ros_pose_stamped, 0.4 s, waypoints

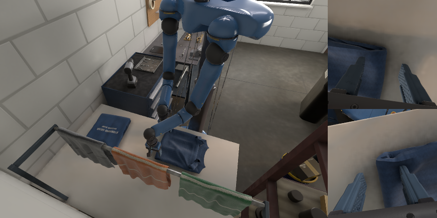R 304 87 857, -8 10 -99, -61 79 12, 59. L 475 219 862, -7 10 -99, 61 -79 -12, 59. Base. Camera 688 718 1902, -34 -59 -74, -85 52 -2
right_pose: {position: {x: 0.3043, y: 0.0872, z: 0.8565}, orientation: {x: 0.322, y: -0.945, z: -0.058, w: 0.020}}
right_gripper: {position: 0.0588}
left_pose: {position: {x: 0.4748, y: 0.2192, z: 0.8617}, orientation: {x: -0.945, y: -0.322, z: 0.018, w: 0.057}}
left_gripper: {position: 0.0593}
base: {forward: 0.0000, left: 0.0000, turn_left: 0.000}

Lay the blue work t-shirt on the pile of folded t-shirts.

right_pose: {position: {x: 0.3037, y: 0.0882, z: 0.8469}, orientation: {x: 0.323, y: -0.945, z: -0.050, w: 0.016}}
left_pose: {position: {x: 0.4744, y: 0.2196, z: 0.8470}, orientation: {x: -0.945, y: -0.322, z: 0.016, w: 0.052}}
base: {forward: -0.0002, left: 0.0000, turn_left: 0.000}
